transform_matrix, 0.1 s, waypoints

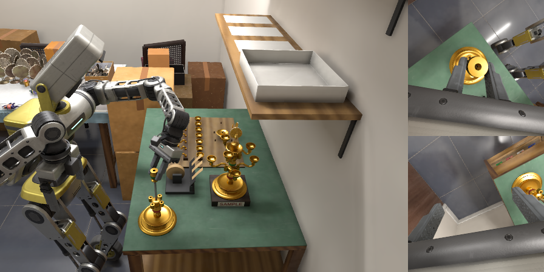R 280 -319 348, 0 0 -100, 0 100 0, 110. L 443 -92 244, -28 -41 -87, -83 56 0, 29. Base. Camera 735 -818 966, -14 80 -58, 98 21 5
right matrix: -1.000 0.000 0.000 0.280 0.000 1.000 0.000 -0.319 0.000 0.000 -1.000 0.348; gripper: 0.110
left matrix: -0.482 -0.830 -0.281 0.443 -0.720 0.558 -0.412 -0.092 0.499 0.004 -0.867 0.244; gripper: 0.029
base: 0.000 0.000 0.000

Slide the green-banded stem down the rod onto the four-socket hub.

right matrix: -1.000 0.000 0.000 0.279 0.000 1.000 0.000 -0.320 0.000 0.000 -1.000 0.348
left matrix: -0.475 -0.836 -0.275 0.443 -0.724 0.549 -0.419 -0.092 0.501 0.001 -0.865 0.229; gripper: 0.000
